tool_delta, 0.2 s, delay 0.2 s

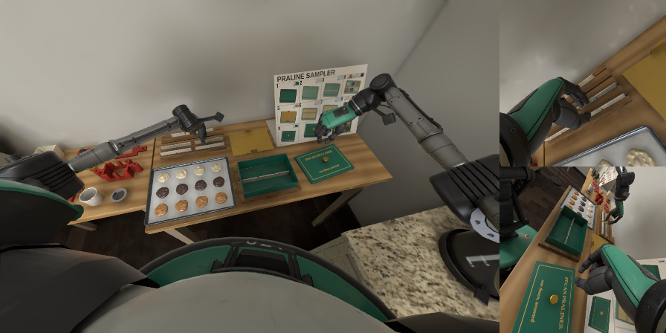R 276 461 427, 0 100 -1, -100 0 -4, 2, tips 15 34 124, 16 59 125, 6 43 74, -10 40 66, -22 39 60. L -204 534 508, -1 100 -1, 22 -1 -98, 15, tips 15 -32 124, 24 -62 125, 7 -62 126, -10 -40 66, -21 -39 60. Base. Head 8 56. Camera 610, 0 83 56, 100 0 0

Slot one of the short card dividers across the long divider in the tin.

R500500500500500500501t500499500i500500500m500500500r500501500l500500500 L500501504500500500499t500500500i500500500m500500500r500500499l500500500 B500500500
